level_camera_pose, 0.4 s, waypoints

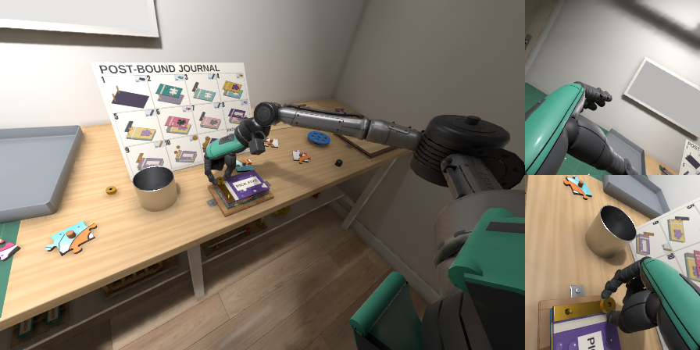R -59 384 416, 1 100 -2, -100 1 4, 2, tips 4 35 124, 25 58 125, 7 45 69, -10 42 62, -21 40 56. L -470 153 -114, 17 14 98, 89 41 -21, 96, tips 15 12 123, 21 -106 124, 4 -106 125, -13 -107 122, -28 -104 102. Base. Head -37 29. Camera 439, 10 64 76, 99 -15 0
R485596354501600498400501504002t500500500i500500500m500500500r500500500l500500500 L383538222517514598589541479096t500500500i500500500m500500500r500500500l500500500 B500500500 E500500

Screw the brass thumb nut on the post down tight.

R485596354501600498400501504000t513511495i493490495m500500499
